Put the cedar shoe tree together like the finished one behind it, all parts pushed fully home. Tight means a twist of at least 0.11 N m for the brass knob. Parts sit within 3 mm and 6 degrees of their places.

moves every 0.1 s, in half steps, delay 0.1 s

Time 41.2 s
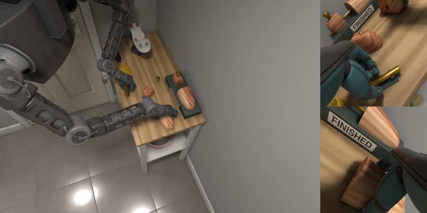C560 R523772383500600499593500536079t515500624i521594625m504593626r487591622e426699328 L464770429500600501400500504025t515474624i524434625m506433625r490460566e459676505

hold
Rm501491500
hold
L500500500
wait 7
Lt500496500i500505500m500505500
hold
Lt500496500i500506500m501505500
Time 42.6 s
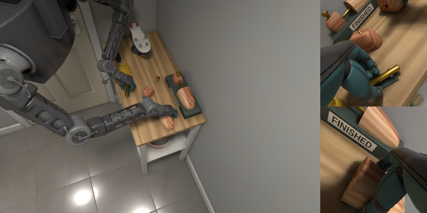C560 R523772383500600499593500536079t515500624i521594625m504593626r487591622e426699328 L465771429500600501400500504023t515473624i524435626m506435626r490460566e459676505

Lt500496500i500506500m501505500
Li500506500m500505500
Lt500496501i500506500m500506500
Lt500498500i500501499m500506499
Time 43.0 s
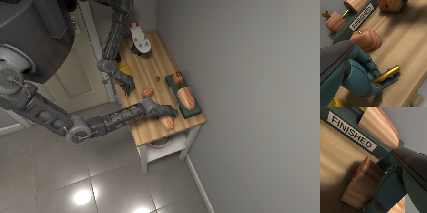C560 R523772383500600499593500536079t515500624i521594625m504593626r487591622e426699328 L465771429500600501400500504011t515468624i524442626m507442626r490460566e459676505

Li499503499m500501499
Lt501493497i499504498m499502498r500500499
Lt501487496i499507498m499504498r500500497
Lt501484495i498508497m499507497
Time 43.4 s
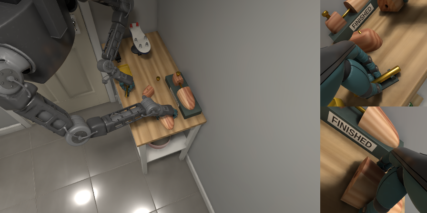C560 R523772383500600499593500536079t515500624i521594625m504593626r487591622e426699328 L465771429500600501400500504009t515468625i524444625m506444625r490460566e459676505

Lr500500497
L500498500r500500497
L500490500r500500497
L500480500r500500497
